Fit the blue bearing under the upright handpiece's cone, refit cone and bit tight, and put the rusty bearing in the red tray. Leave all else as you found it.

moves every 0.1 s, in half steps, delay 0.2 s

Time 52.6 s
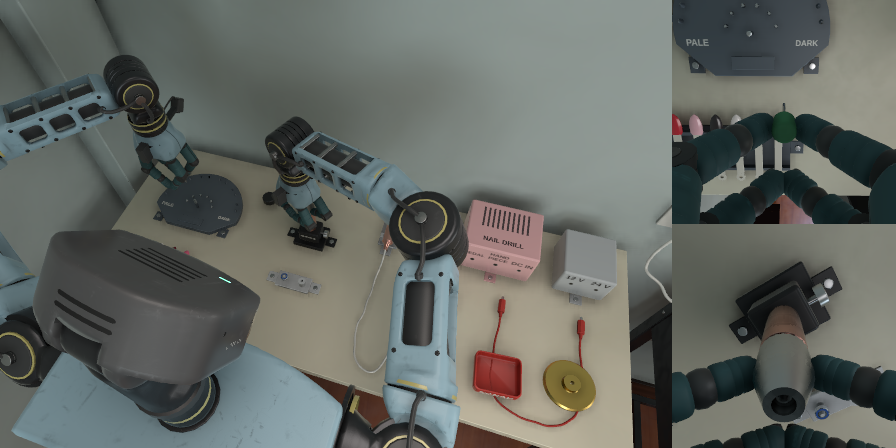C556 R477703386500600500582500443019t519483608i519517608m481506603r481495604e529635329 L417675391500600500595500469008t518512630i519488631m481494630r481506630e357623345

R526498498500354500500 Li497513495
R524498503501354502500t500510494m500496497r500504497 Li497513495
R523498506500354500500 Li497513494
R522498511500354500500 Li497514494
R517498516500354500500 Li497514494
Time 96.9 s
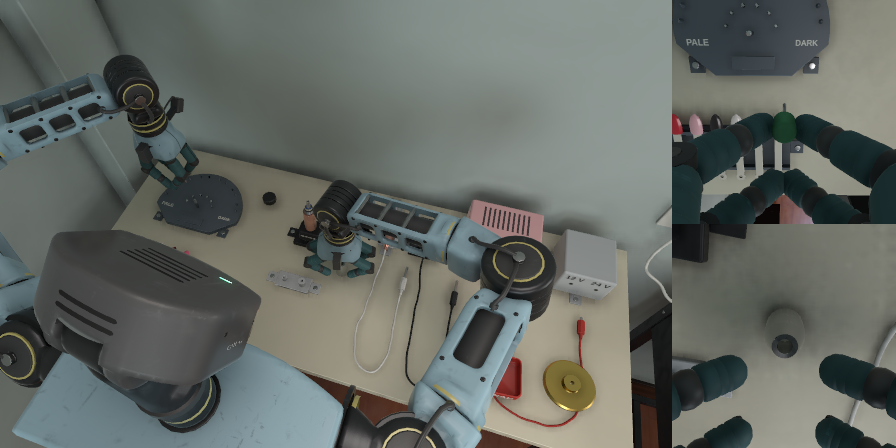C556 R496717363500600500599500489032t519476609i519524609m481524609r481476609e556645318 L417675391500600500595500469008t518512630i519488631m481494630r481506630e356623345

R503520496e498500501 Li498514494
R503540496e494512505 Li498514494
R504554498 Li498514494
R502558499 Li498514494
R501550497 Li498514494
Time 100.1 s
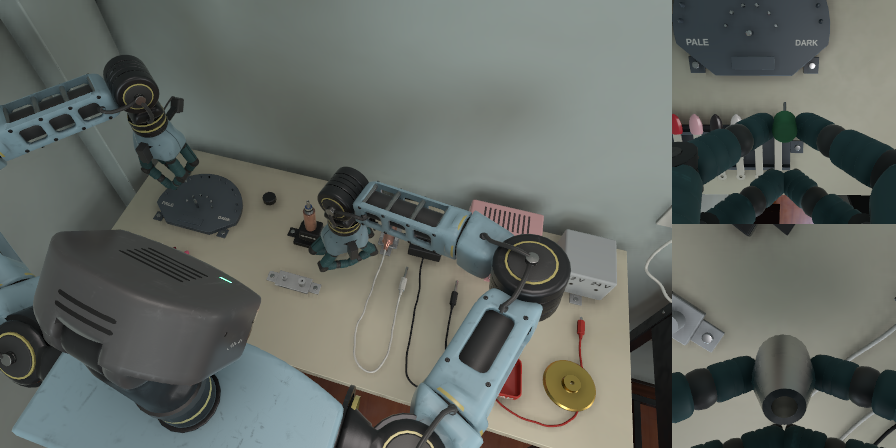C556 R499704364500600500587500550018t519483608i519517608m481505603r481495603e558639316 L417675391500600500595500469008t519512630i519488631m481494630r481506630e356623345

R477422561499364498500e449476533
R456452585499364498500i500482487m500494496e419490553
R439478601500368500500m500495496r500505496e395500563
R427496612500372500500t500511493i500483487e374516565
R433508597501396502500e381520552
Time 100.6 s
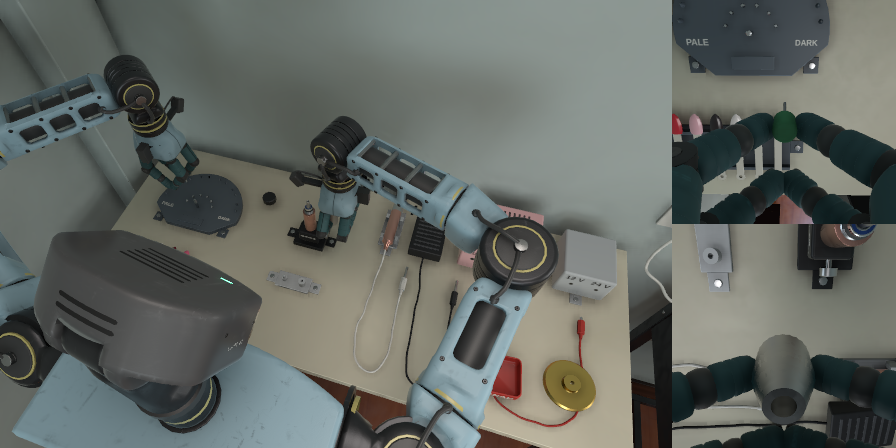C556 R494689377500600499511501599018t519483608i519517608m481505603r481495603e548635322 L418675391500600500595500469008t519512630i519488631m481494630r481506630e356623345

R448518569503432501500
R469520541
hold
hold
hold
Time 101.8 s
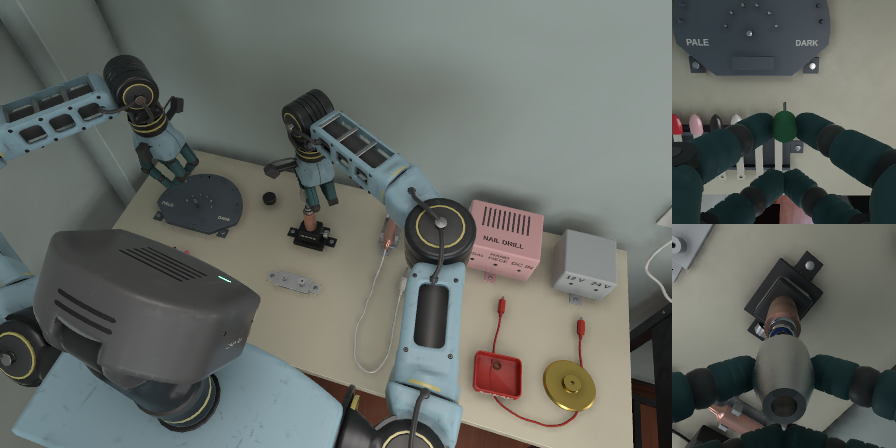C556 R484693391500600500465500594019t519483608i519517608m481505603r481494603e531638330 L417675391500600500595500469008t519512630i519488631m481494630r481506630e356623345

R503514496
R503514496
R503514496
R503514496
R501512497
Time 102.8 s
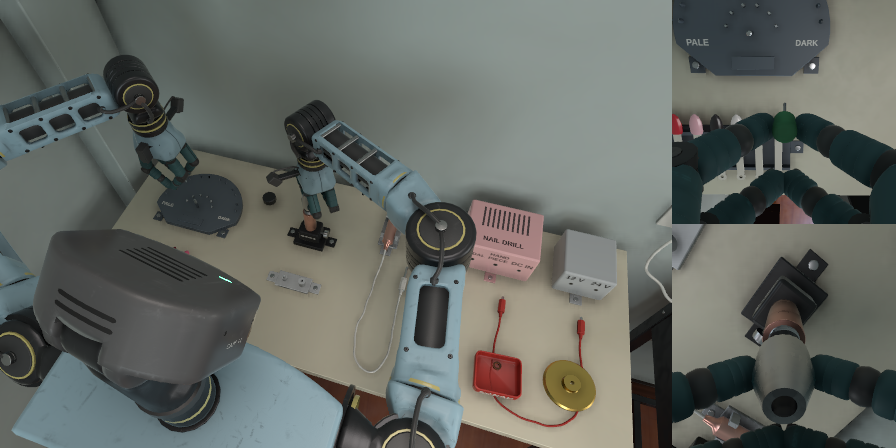C556 R485699391500600500465500594019t519483608i519517608m481505603r481494603e531641330 L417675391500600500595500469008t518512630i519488631m481494630r481506630e356623345

R503514496 Li501514494
R503514496 Li501514494
R503512496 Li501514494
R501512497 Li501514494
R501512497 Li501514494
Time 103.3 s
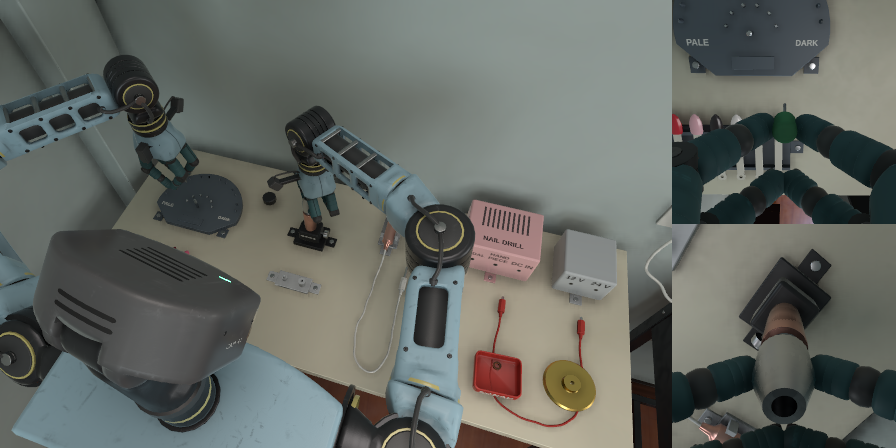C556 R485702391500600500465500594019t519483608i519517608m481505603r481494603e531643330 L417675391500600500595500469008t518512630i519488631m481494630r481506630e356623345

R501510497
hold
R501498497
hold
hold
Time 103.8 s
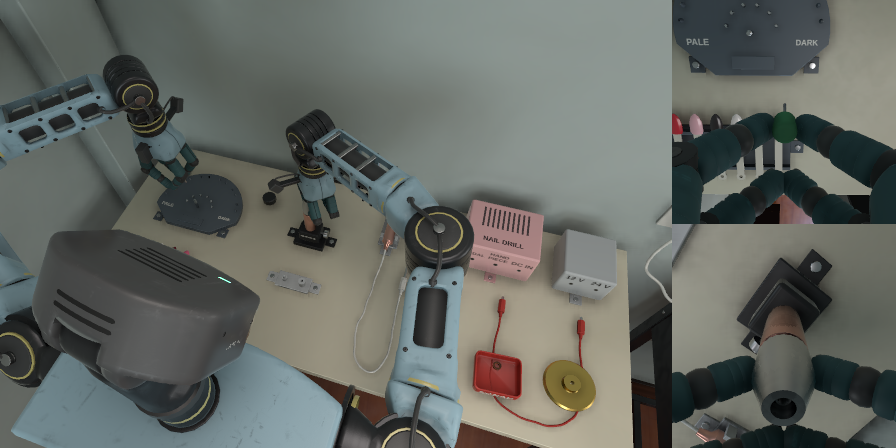C556 R484703391500600500465500594018t519483608i519517608m481505603r481494603e531643330 L417675391500600500595500469008t518512630i519488631m481494630r481506630e356623345

hold
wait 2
R504500494500516500500
R504500491500536500500
R505500484500574500500
R503500479500610500500
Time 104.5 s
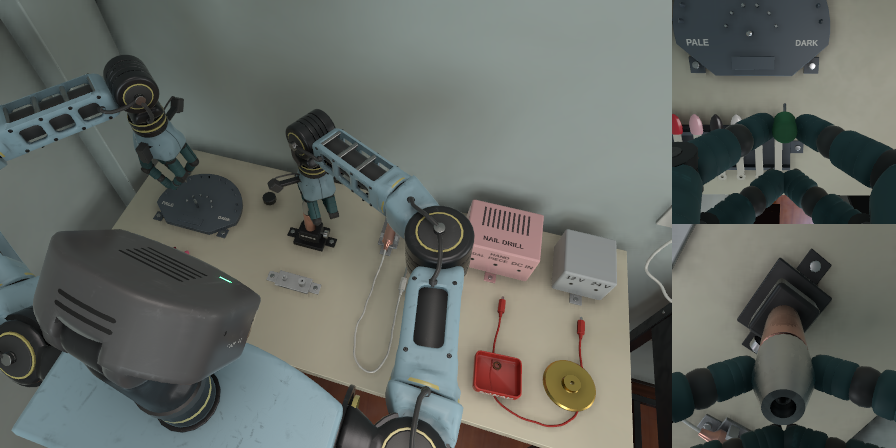C556 R485703391500600500472500596018t519483608i519517608m481505603r481494603e531643330 L417675391500600500595500469008t518512630i519488631m481494630r481506630e356623345

R501500475500634500500
R495500473500646500500
R490500476500650500500
R486500478500652500500
R482500482500652500500
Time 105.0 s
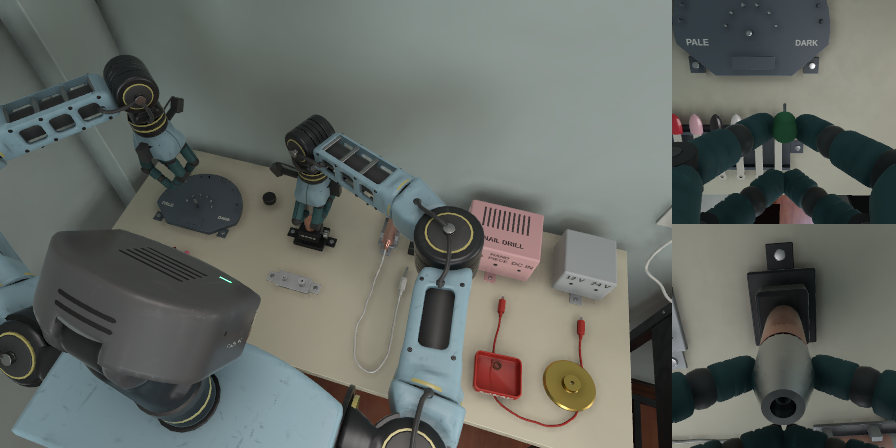C556 R484703387500600500554500584018t519483608i519517608m481505603r481494603e534642329 L417675391500600500595500469008t518512630i519488631m481494630r481506630e356623345

R480500488500652500500
R478500493500652500500
R479500497500652500500e478490505
R479500502500654500500
R479500508501654502500
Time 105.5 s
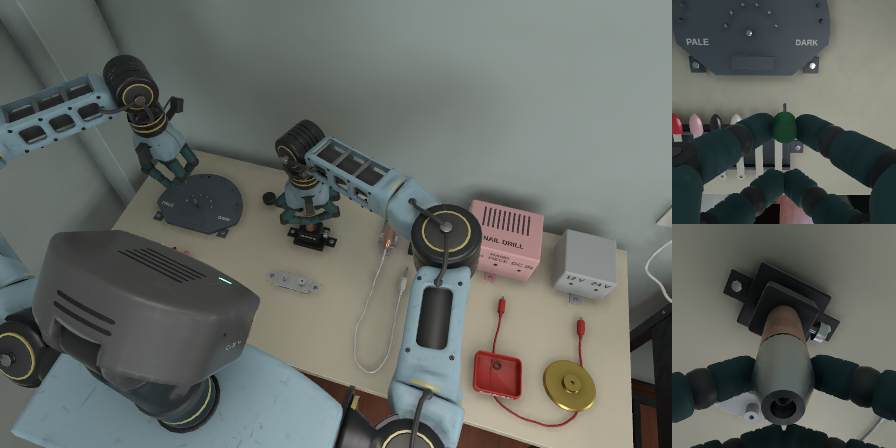C556 R480703385500600500600500495018t519483608i519517608m481505603r481494603e533641330 L417675391500600500595500469008t518512630i519488631m481494630r481506630e356623345

R481500512501654502500
R486500516501652502500
R491500518500652500500
R495500521500652500500
R500500522500652500500
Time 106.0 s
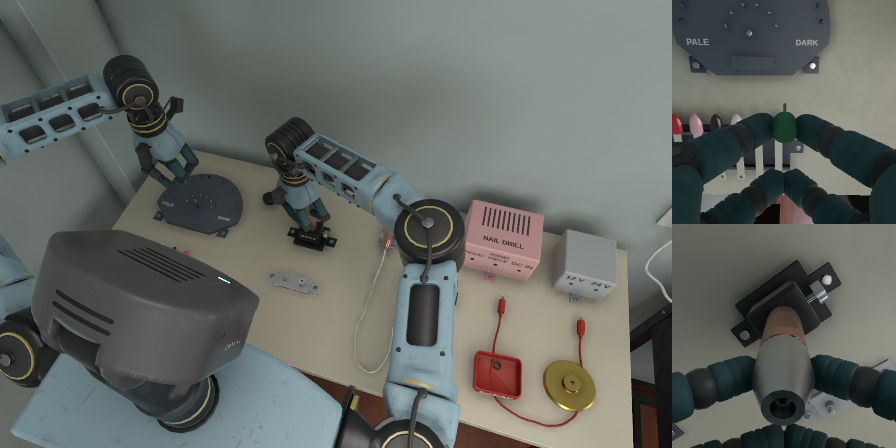C556 R476703387500600500545500411018t519483608i519517608m481505603r481494603e527639331 L417675391500600500595500469008t518512630i519488631m481494630r481506630e357623345

R506500521501654502500
R511500521501654502500
R516500519501652502500
R519500515500652500500
R523500511500652500500t500511494
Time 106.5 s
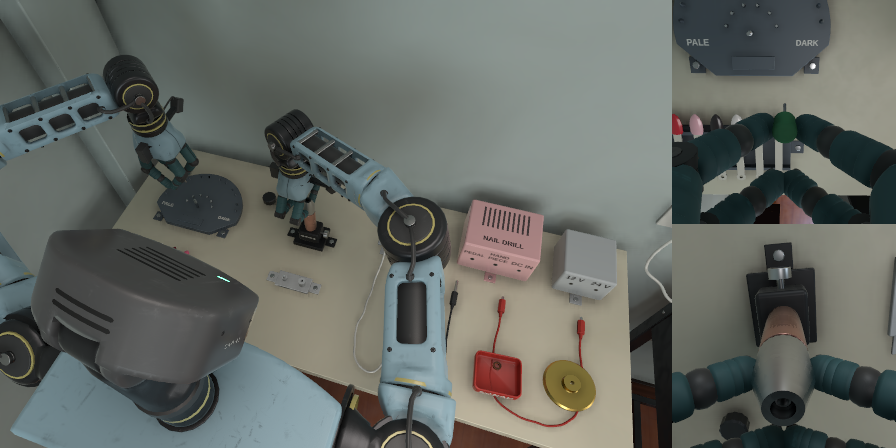C556 R476703392500600500444500417018t519483608i519517608m481505603r481494603e523639331 L417675391500600500595500469008t518512630i519488631m481494630r481506630e357623345

R526500507500652500500
R528500502500652500500e507488496
R528500497502652499500
R526500494502644499500
R521500492500606500500
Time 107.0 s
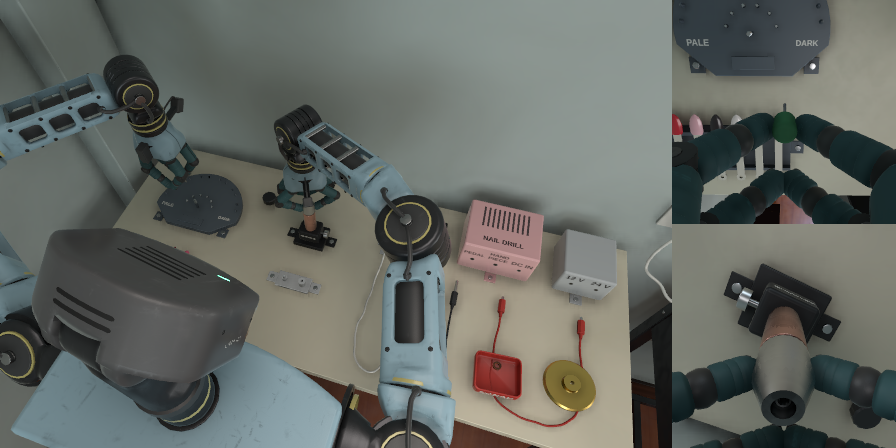C556 R480703394500600500400500507018t519483608i519517608m481505603r481494603e523638331 L417675391500600500595500469008t518512630i519488631m481494630r481506630e356623345

R512500494501562502500
R506500495
R504500495
hold
hold
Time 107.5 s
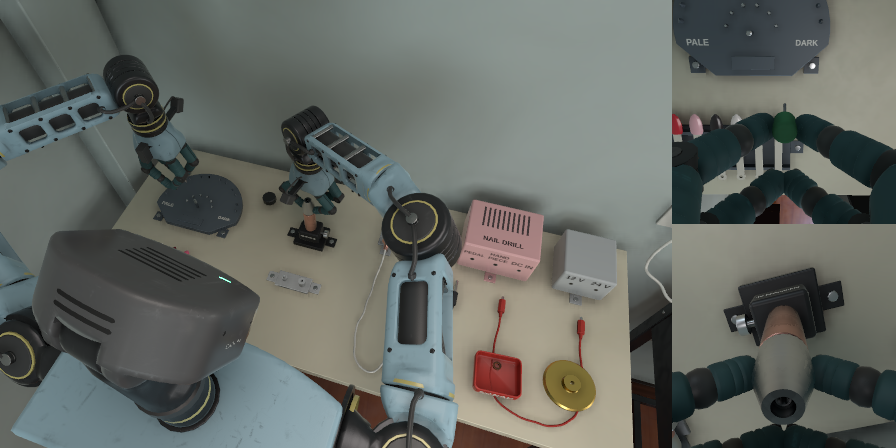C556 R482703394500600500415500552018t519483608i519517608m481505603r481494603e525636330 L417675391500600500595500469008t518512630i519488631m481494630r481506630e356623345

hold
Rt500505497i500491494m500498498r500502498
Rt500499500i500499500m500499500r500499500
Rt500498500i500502500m500502500r500498500
Rt500496500i500504500m500504500r500496500
Rt500493501i500506501m500514502r500488502
Ri500507501m500514503r500487503
Rt500498501i500504501m500512504r500488504
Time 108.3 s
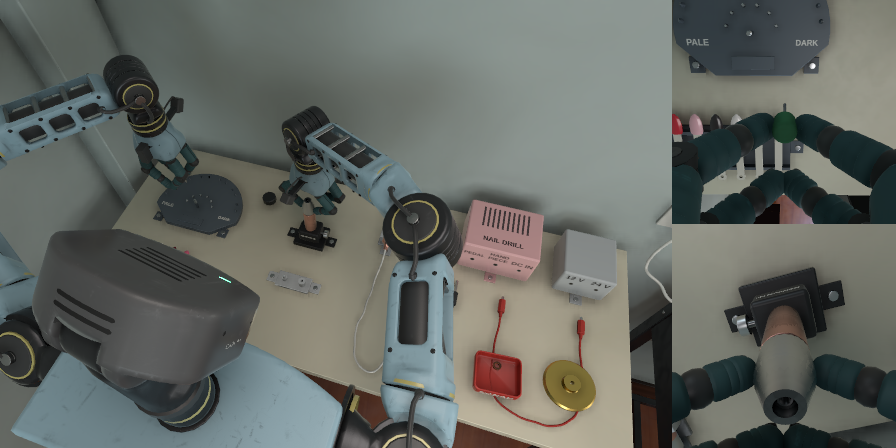C556 R483703394500600500415500552026t519479608i519521609m481509604r481491604e525636330 L417675391500600500595500469008t518512630i519488631m481494630r481506630e356623345

Ri500500499m500507503
R501498497500498500500t500501500i500499499m500504502r500496502
R501500497500494500500
R496500500500466500500i500499500
R487500502500420500500r500499501
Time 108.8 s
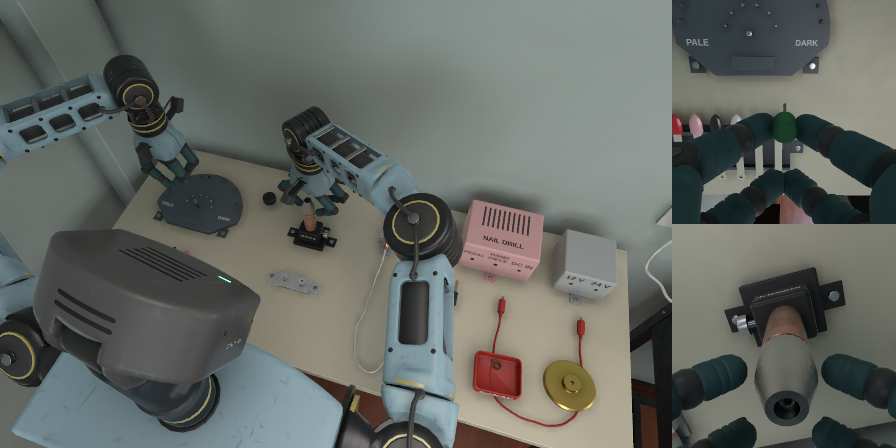C556 R483703394500600500414500552033t519476609i519525609m481523608r481477608e525636330 L417675391500600500595500469008t518512630i519488631m481494630r481506630e356623345

R480498501500378500500
R477498498500354500500
R477498494502346499500
R478498489502342499500
R480498483500340500500
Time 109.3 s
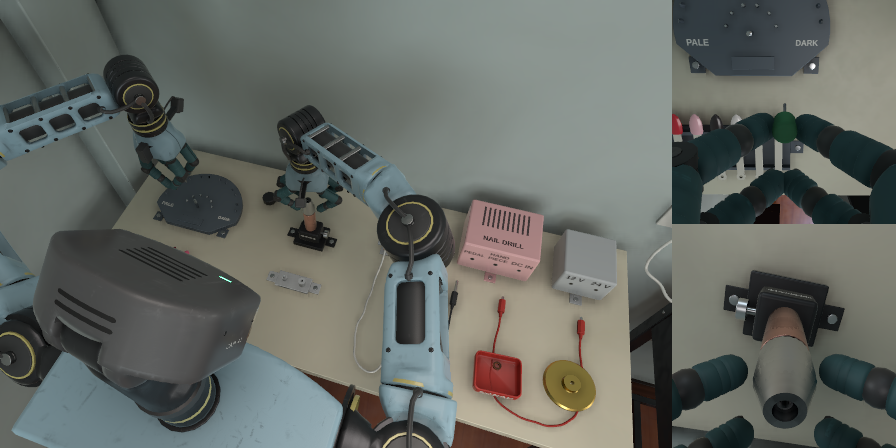C556 R480703394500600500401500489032t519476609i519524609m481523609r481476609e522638331 L417675391500600500595500469008t518512630i519488631m481494630r481506630e356623345

R483498480500340500500
R485498476500340500500
R491498473500340500500
R497498472500340500500
R504500473500340500500
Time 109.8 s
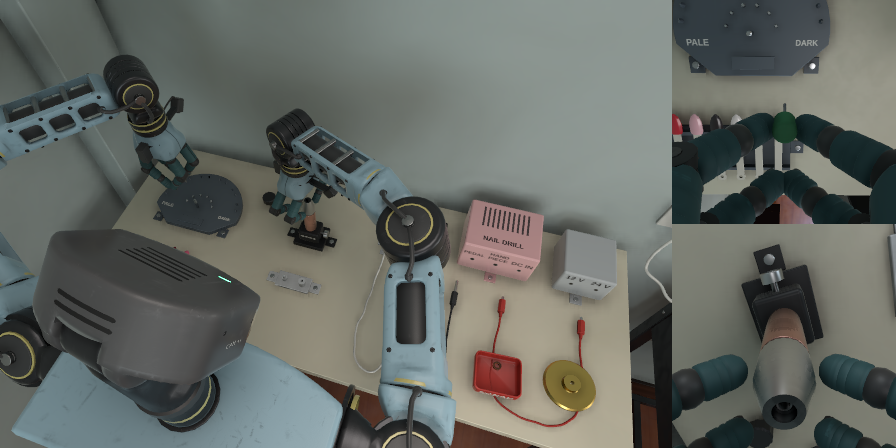C556 R476703391500600500465500406032t519476609i519524609m481523609r481476609e524639331 L417675391500600500595500469008t518512630i519488631m481494630r481506630e356623345

R509500473498340501500
R514498475498340501500
R518498477500340500500
R523498484501340502500
R526498489500340500500
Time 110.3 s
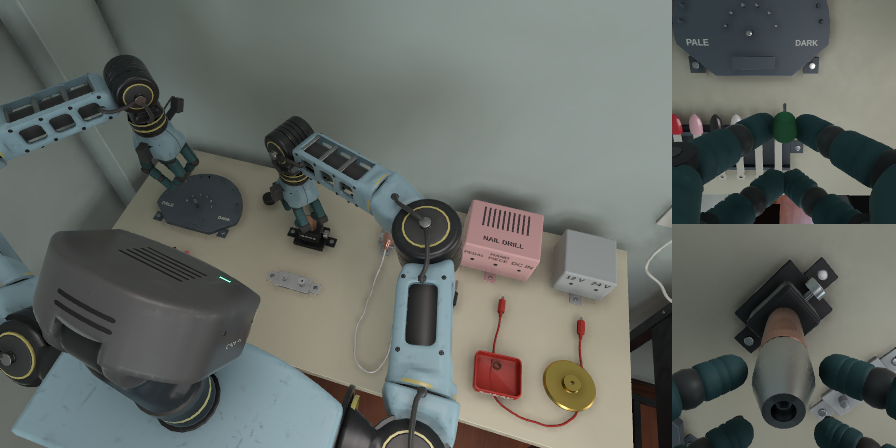C556 R477703386500600500568500427032t519476609i519524609m481523609r481476609e529640330 L417675391500600500595500469008t518512630i519488631m481494630r481506630e356623345

R526498494500340500500
R526498498500340500500
R525498505500340500500
R523500511500340500500
R521500514500340500500
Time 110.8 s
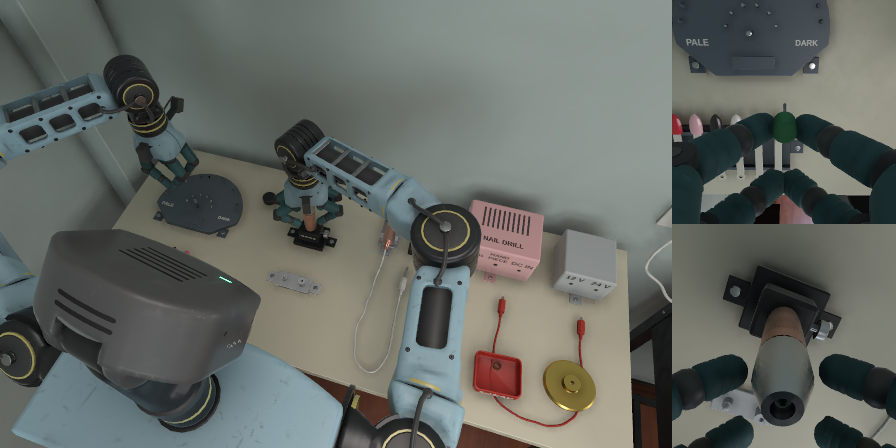C556 R481703385500600500596500529032t519476609i519524609m481523609r481476609e534642329 L417675391500600500595500469008t518512630i519488631m481494630r481506630e356623345

R514498515500366500500
R509498509500414500500
R504498503500458500500
hold
hold
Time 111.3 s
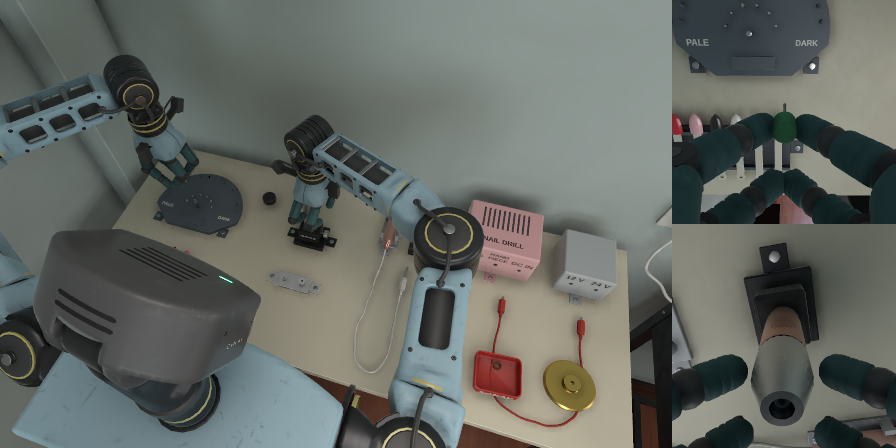C556 R484703388500600500538500593032t519476609i519524609m481523609r481476609e534643329 L417675391500600500595500469008t518512630i519488631m481494630r481506630e356623345

hold
hold
Rt500506500i500494501m500495501r500506500 Li499514494
Rt500505499i500496499m500496499r500504498 Li499514494
Rt500509495i500487493m500487493r500514492 Li499514494
R503498496t500501500i500495500m500495500r500505500 Li499514494
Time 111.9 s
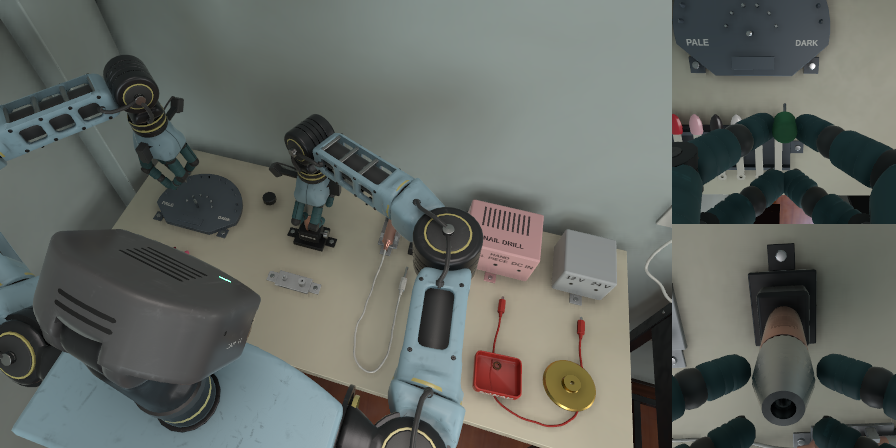C556 R484703388500600500534500594025t519480609i519521609m481520609r481480609e534643329 L417675391500600500595500469008t518512630i519488631m481494630r481506630e356623345

Rt500499501i500501501m500497502r500503502 Li499514494
Rt500503498i500495497m500498500r500502500 Li499514494
Rt500512491i500483487m500487490r500513490 Li499514494
Rt500518485i500475476m500479479r500521479 Li499514494
Rt500518485i500475474m500482481r500518481 Li498514494
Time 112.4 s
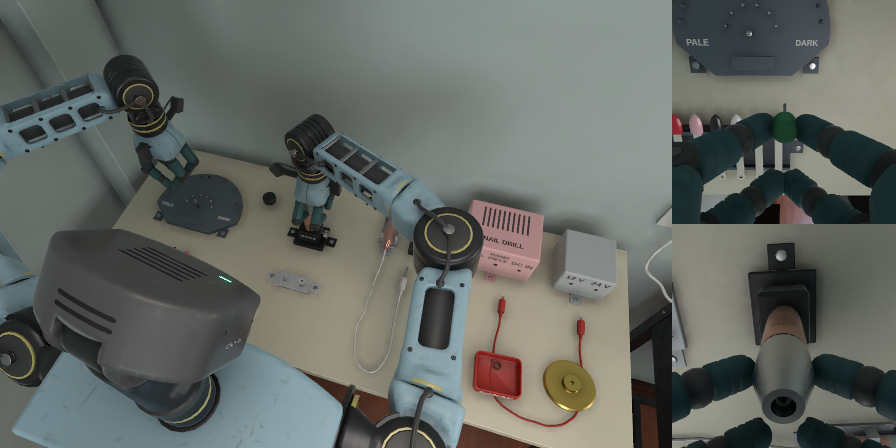C556 R484703388500600500534500594020t519482608i519518608m481511605r481489605e534643329 L417675391500600500595500469008t518512630i519488631m481494630r481506630e356623345

Rt500518486i500475476m500487491r500513491 Li498514494
Rt500517488i500476478m500489493r500511493 Li498514494
R500496496500508500500t500516489i500476479m500490494r500510494 Li498514494
R499498494500522500500t500515489i500477480 Li498514494
R496498488500562500500t500514490i500478482m500491493r500509493e501490497 Li498514494
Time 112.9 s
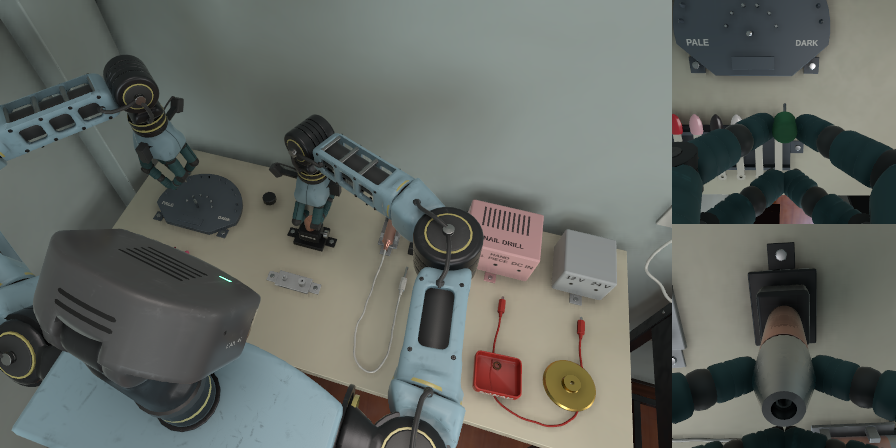C556 R484703388500600500535500594018t519483607i519517608m481505603r481495602e534643329 L417675391500600500595500469008t518512630i519488631m481494630r481506630e356623345

R492498484500604500500t500514491i500479483m500492493r500508493 Li498514494
R486498482500636500500t500513492i500480484m500493494r500507494 Li498514494
R482498482501650502500i500481485m500493495r500506495 Li498514494
R478498487501656502500t500512492m500494495 Lt501492497i498514494
R476498492500658500500i500481486 Li498514494
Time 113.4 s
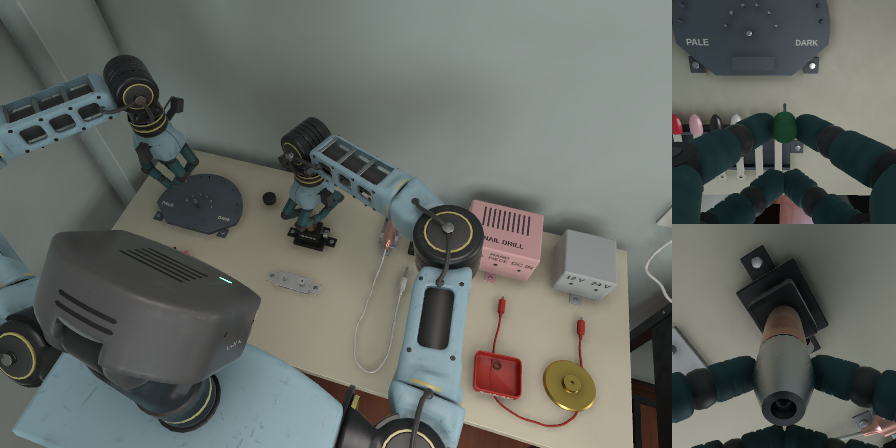C556 R482703385500600500586500552019t519483608i519517608m481505603r481495603e534641329 L417675391500600500595500469008t518512630i519488631m481494630r481506630e356623345

R477498498500658500500t500512493i500482487m500494496r500506496 Li498514494
R477498503500658500500r500505496 Li498514494
R479498508500660500500 Li498514494
R482500514500660500500t500511493m500495496 Li498514494
R487500518500660500500r500505496 Li498514494
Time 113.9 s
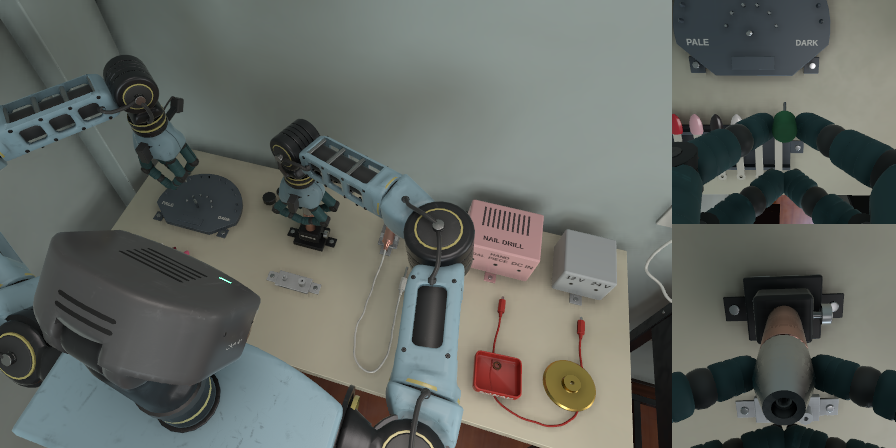C556 R477703385500600499585500448019t519483608i519518608m481505604r481495603e530640330 L417675391500600500595500469008t519512630i519488631m481494630r481506630e356623345

R490500521502658499500i500483487 Li498514494
R496500522502658499500 Li498514494
R500500522502658499500 Li499514494
R506498521500658500500 Li499514494
R513498520501658502500e481494503 Li499514494
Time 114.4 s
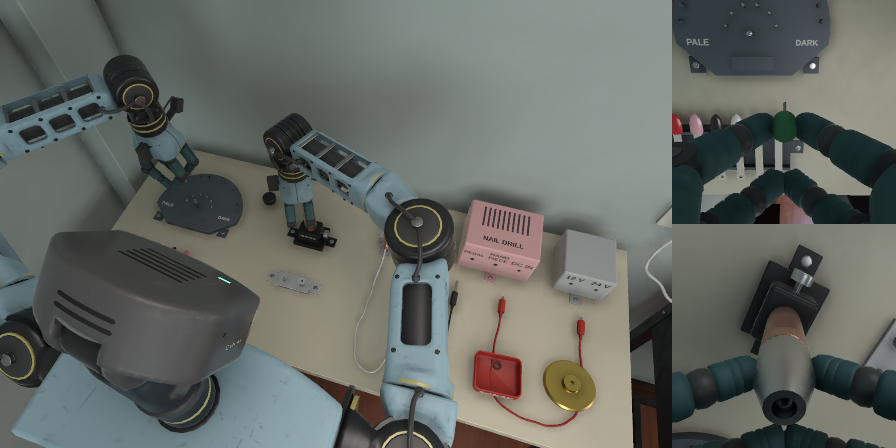C556 R475703390500600500492500400019t519483608i519518608m481506604r481495603e524640331 L417675391500600500595500469008t519512630i519488631m481494630r481506630e357623345

R518498518501658502500 Li499514494
R521498514502660499500
R524500508500658500500
R527500504500658500500
R526500498500658500500
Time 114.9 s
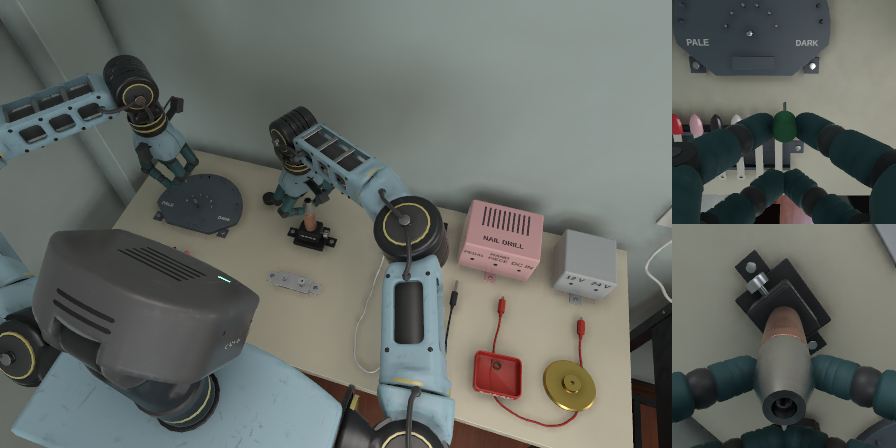C556 R478703394500600500408500462019t519483608i519518608m481506604r481495603e522639331 L417675391500600500595500469008t519512630i519488631m481494630r481506630e356623345

R526500494500650500500
R519498493500610500500
R512498494500564500500
hold
R503500496
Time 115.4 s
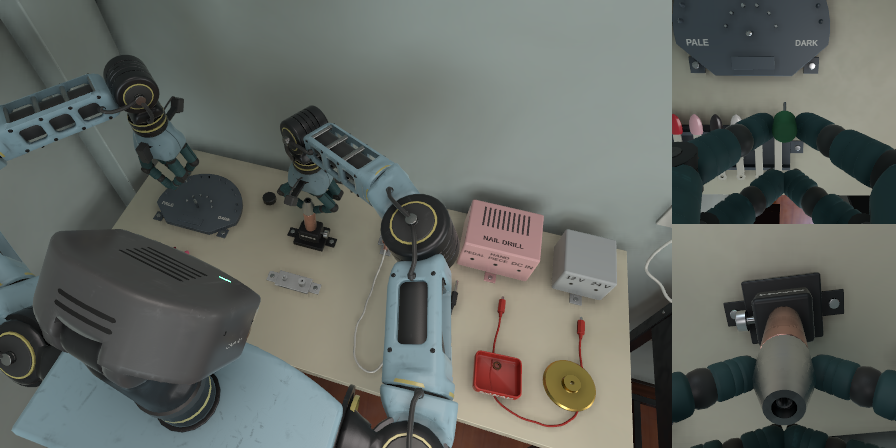C556 R482703394500600500412500547019t519483608i519518608m481506604r481495603e525637331 L417675391500600500595500469008t519512630i519488631m481494630r481506630e356623345

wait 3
Rt500505497i500491494m500498498r500502498
Rt500501500i500501500m500499500r500499500
Rt500498500i500502500m500502500r500498500
Rt500496500i500504500m500504500r500496500
Rt500493501i500506501m500513502r500488502
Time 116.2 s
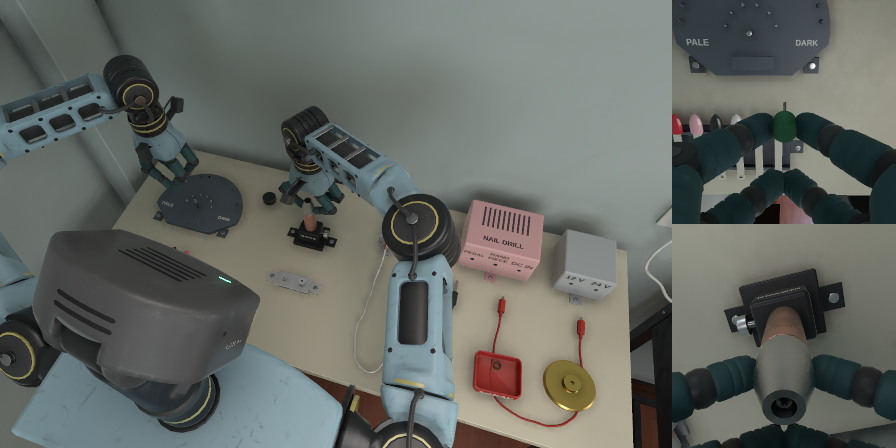C556 R482703394500600500414500551021t519482608i519519609m481506604r481493604e525637331 L417675391500600500595500469008t519512630i519488631m481494630r481506630e356623345

Rt500493501i500506501m500514503r500486503
Rt500497501i500502500m500512504r500488504
Rt500501500m500507503
R501498497502498499500t500501500m500504502r500496502
R501498497500494500500
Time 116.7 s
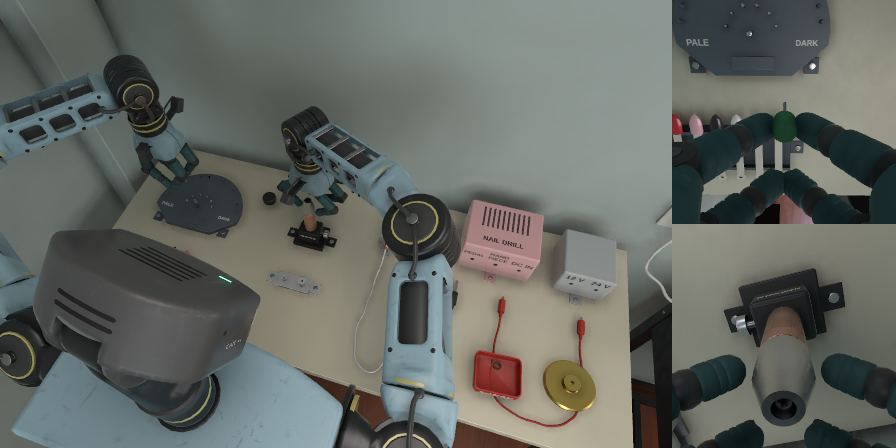C556 R482703394500600500414500551034t519475609i519525609m481521607r481479607e525637331 L417675391500600500595500469008t519512630i519488631m481494630r481506630e356623345

R496498500500466500500m500502501
R489498501500420500500
R482498500500380500500
R479498497500356500500
R477498494500346500500
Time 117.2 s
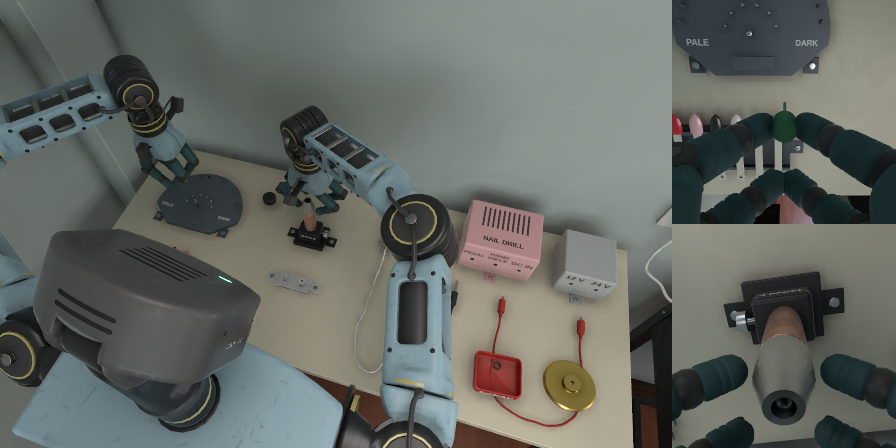C556 R481703394500600500404500528033t519476609i519525609m481524609r481477608e523638331 L417675391500600500595500469008t519512630i519488631m481494630r481506630e356623345

R477500489501342502500
R480500483501340502500
R483498480501340502500
R488498477500340500500
R493498472500340500500
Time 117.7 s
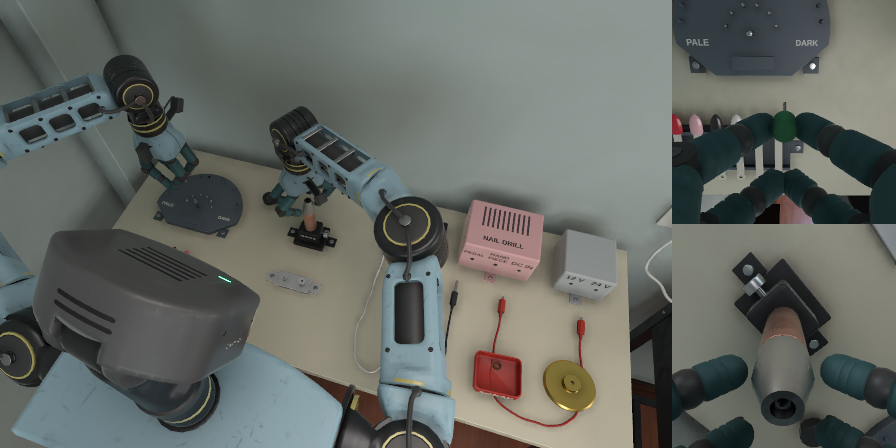C556 R477703393500600500429500430033t519476609i519524609m481524609r481477609e523640331 L417675391500600500595500469008t519512630i519488631m481494630r481506630e356623345

R499500471500340500500
R505500470500340500500
R509498473500340500500
R515498477500340500500
R519498479501340502500
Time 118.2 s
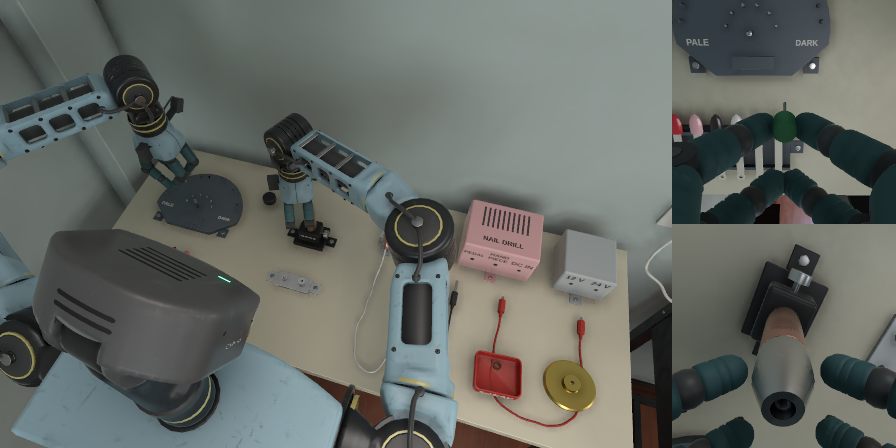C556 R476703388500600500532500405033t519476609i519524609m481524609r481477609e527640331 L417675391500600500595500469008t519512630i519488631m481494630r481506630e356623345

R523498484501340502500e527500495
R526500489500340500500 Lt499493497i501514493
R526500494500340500500 Li501514493
R527498500500340500500 Li501514494
R525498505500340500500 Lt500492497i501513494
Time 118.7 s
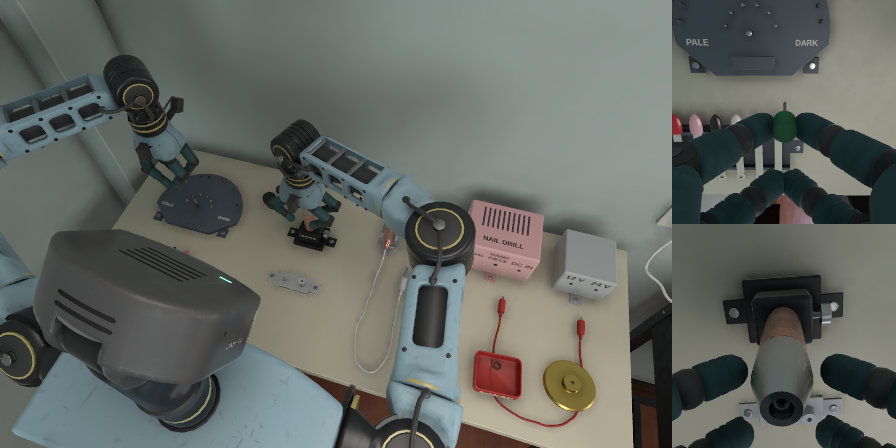C556 R479703385500600500599500486033t519476609i519524609m481524609r481477609e533640329 L417675391500600500595500469008t519512630i519488630m481494630r481506630e356623345

R523498511500340500500 Li501513494
R521500514500340500500 Li501513494
R515500512500368500500 Li501513494
R508500507500414500500 Li501513494
Li501513494
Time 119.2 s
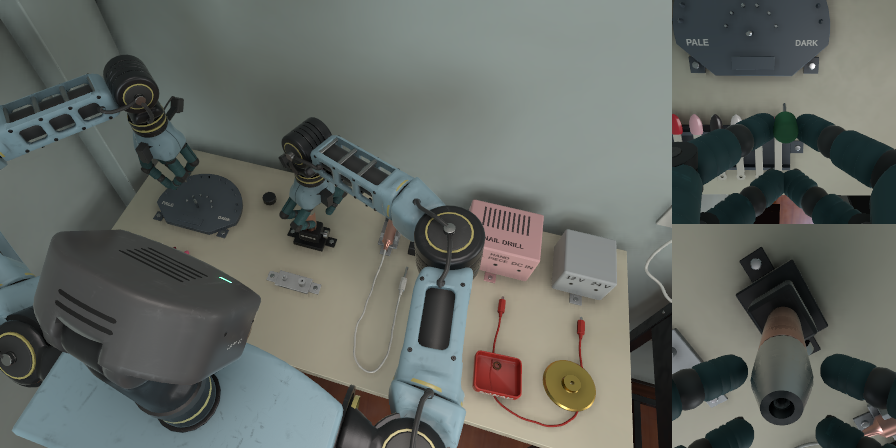C556 R484703387500600500557500582033t519476609i519524609m481524609r481477609e534642329 L417675391500600500595500469008t518513630i519489630m481494630r481506630e356623345

Li501513494
R502498499 Li501513494
Li501513494
Li501513494
Rt500506500i500494500m500494500r500505501 Li501513494
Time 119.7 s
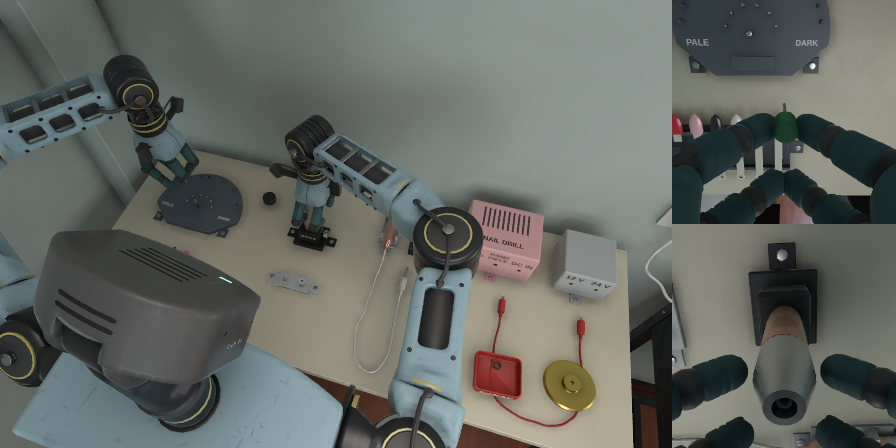C556 R484703388500600500533500594033t519476609i519524609m481524609r481477609e534643329 L417675391500600500595500469008t518513630i519489630m481494630r481506630e356623345

R501498497t500505499i500495499m500496498r500504499 Li501513494
Rt500509495i500487493m500486492r500513493 Li501513494
Rt500499500i500495500m500495500r500505500 Li501513494
Rt500499501i500501501m500497502r500503502 Li501513494
R501496497t500502500i500498499m500500502r500500502 Li501513494
Rt500511493i500486490m500489492r500511492 Li501513494
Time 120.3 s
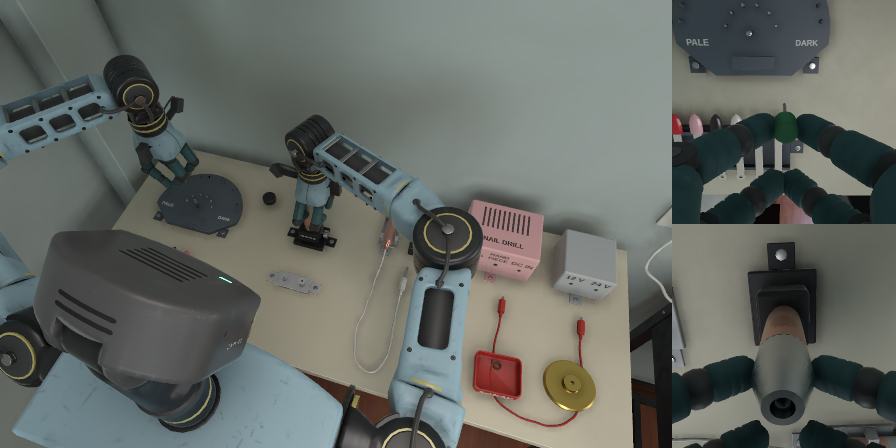C556 R485703388500600500533500594023t519480609i519519608m481514606r481486606e534643329 L417675391500600500595500469008t518513630i519489630m481494630r481506630e356623345

Rt500517486i500477479m500480481r500520481 Li501513494
Rt500518484i500475475m500480479r500520479 Li501513494
Rt500517486i500476477m500488490r500512490 Li501513494
Rt500517487i500476478m500489493r500512493
R498496496500508500500t500517488i500477480m500489494r500511494
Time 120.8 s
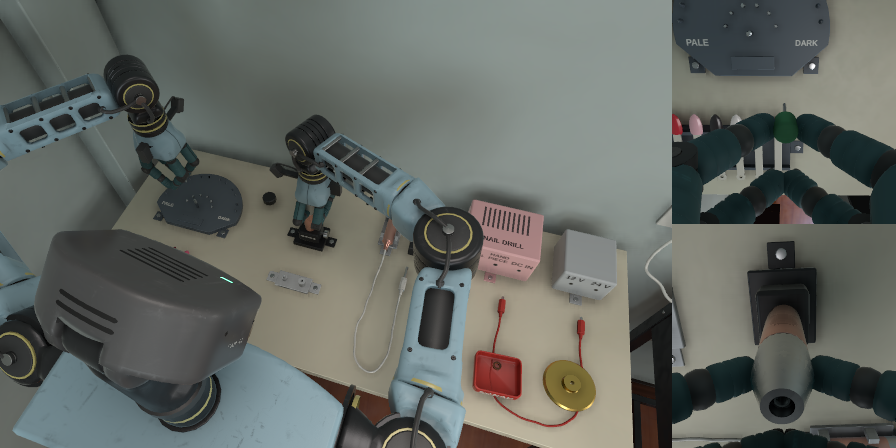C556 R485703388500600500534500594018t519483607i519517607m481505600r481495600e534643329 L418675391500600500595500469008t518513630i519489630m481494630r481506630e356623345

R497496495500522500500m500490493
R495496489500562500500t500516489i500478481r500510491
R489496483500604500500t500515490i500479483m500491492r500509492
R484496481500636500500t500514491i500480484m500492493r500508493
R478498484500652500500t500513491i500481485m500493494r500507494
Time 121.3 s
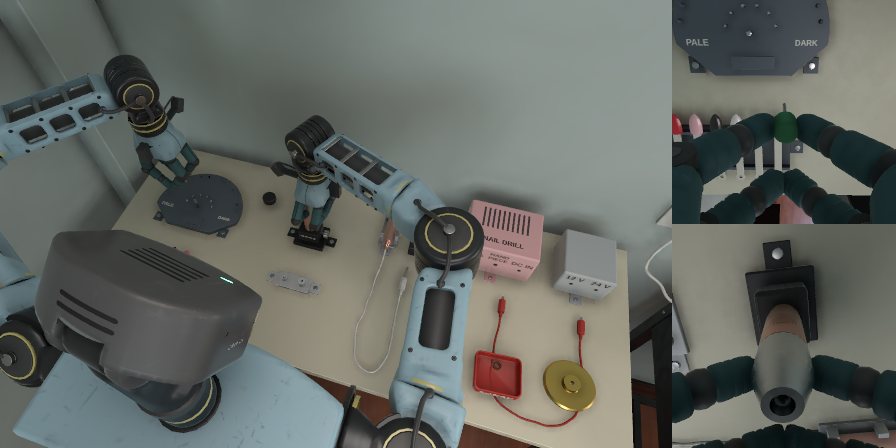C556 R484703387500600500550500587018t519483608i519517608m481505603r481495603e534642329 L418675391500600500595500469008t518513630i519489630m481494630r481506630e356623345

R477498489500658500500t500513492i500481486m500493495e486488503
R475498495500660500500t500512492i500482486m500494495r500506495
R473498500500662500500
R476498506500662500500i500482487m500494496r500505496
R477498512500662500500t500512493m500495496
